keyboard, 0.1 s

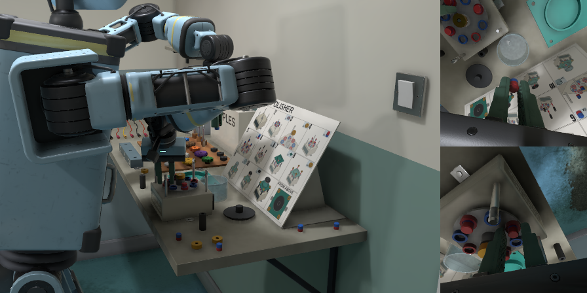R -142 434 1224, 0 95 32, -100 0 -2, 21. L -7 301 1329, 1 100 0, 41 0 91, 13. Base. Camera 529, 0 27 96, 100 -1 0

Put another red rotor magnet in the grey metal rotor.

R> r8 L> x3
